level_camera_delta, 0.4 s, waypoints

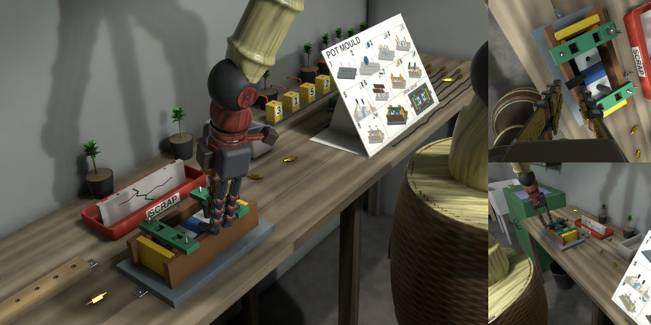R -90 562 827, -19 97 17, -42 -24 87, 26. Camera 693, -3 49 87, 100 7 0

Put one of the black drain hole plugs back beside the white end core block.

R512508490539465521500
